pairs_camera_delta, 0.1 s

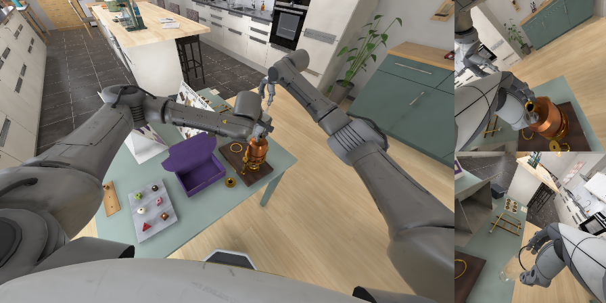R 192 -265 769, 0 63 78, -35 -73 59, 50, tips 13 16 134, 26 83 135, 7 82 135, -11 46 60. L 141 -62 654, 0 63 78, -63 60 -48, 20, tips 16 -32 134, 27 -67 135, 7 -69 135, -11 -47 60. Base. Camera 736, 0 -63 -78

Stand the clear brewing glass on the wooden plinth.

R: position x=+0 y=+0 z=-1 grip=-14 thumb thumb_x=+3 thumb_y=+28 thumb_z=-6 index index_x=-2 index_y=-15 index_z=-3 middle middle_x=+0 middle_y=-13 middle_z=-4 ring ring_x=+0 ring_y=+0 ring_z=+0 | L: position x=-1 y=+9 z=+10 rotation rx=+0.4 ry=+0.0 rz=+0.0 grip=-15 thumb thumb_x=-1 thumb_y=-36 thumb_z=-16 index index_x=-5 index_y=+19 index_z=-8 middle middle_x=-1 middle_y=+19 middle_z=-9 ring ring_x=+0 ring_y=+1 ring_z=+0 | base forward=+0 left=+0 turn_left=+0.0
